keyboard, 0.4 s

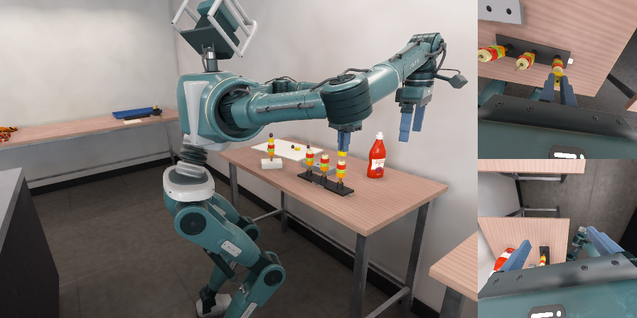R 444 211 723, 0 100 0, -69 0 -72, 110. L 372 340 1001, 0 100 -1, 52 -1 -85, 13. Base. Camera 518, -2 34 94, 100 6 0

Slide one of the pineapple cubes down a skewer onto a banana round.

L> f3 s1
